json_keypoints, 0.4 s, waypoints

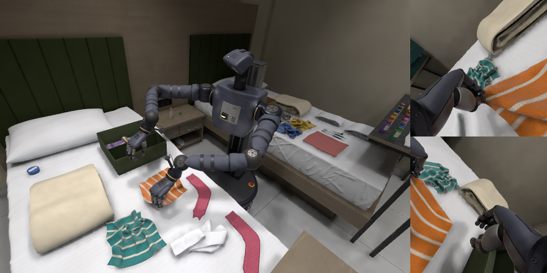R 605 -254 741, 6 -3 -100, 100 -3 6, 32, tips 15 23 124, 21 70 126, 4 71 125, -12 71 121, -28 73 109. L 700 3 668, 14 5 -99, -95 29 -12, 0, tips 17 -36 124, 22 -50 126, 5 -42 123, -13 -47 122, -28 -49 109. Base. Camera 1055 478 1437, -68 -47 -56, -60 79 7
{"right": {"points": [598.2, -251.2, 860.3, 578.8, -253.5, 739.1, 630.9, -255.0, 742.0], "thumb": [15.2, 23.2, 124.2], "index": [20.7, 70.2, 125.6], "middle": [4.0, 70.6, 125.2], "ring": [-12.2, 70.7, 121.2], "little": [-27.7, 72.6, 109.2]}, "left": {"points": [684.1, -3.8, 787.0, 690.9, 5.5, 667.1, 709.9, -0.3, 669.4], "thumb": [17.3, -36.1, 124.0], "index": [22.2, -50.5, 125.7], "middle": [4.9, -41.8, 122.7], "ring": [-12.8, -47.3, 121.8], "little": [-27.5, -48.9, 109.3]}, "base": [0.0, 0.0, 0.000]}

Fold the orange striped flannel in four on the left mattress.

{"right": {"points": [608.1, -223.0, 843.1, 587.6, -227.9, 722.1, 640.0, -230.2, 724.7], "thumb": [15.0, 22.9, 124.2], "index": [21.0, 70.5, 125.2], "little": [-27.7, 72.8, 109.2]}, "left": {"points": [693.3, 23.3, 784.6, 701.6, 34.3, 665.0, 720.3, 27.4, 667.3], "thumb": [20.8, -75.9, 102.0], "index": [17.5, -25.3, 112.0], "middle": [5.7, -35.1, 118.2], "ring": [-12.7, -47.8, 121.8], "little": [-27.0, -49.2, 109.2]}, "base": [0.1, 0.0, 0.000]}
